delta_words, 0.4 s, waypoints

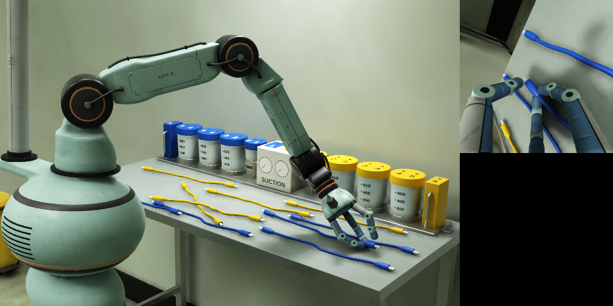R 344 655 1513, 54 69 -48, -52 72 45, 24, tips 0 -33 147, 9 7 146, -14 9 149. Base. Camera 676, 0 27 96, 100 0 0

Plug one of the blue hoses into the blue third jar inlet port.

R left 1 up 2 tipaway 8 tipright 11 close 10t500513500i502500501m504496498 B500500500
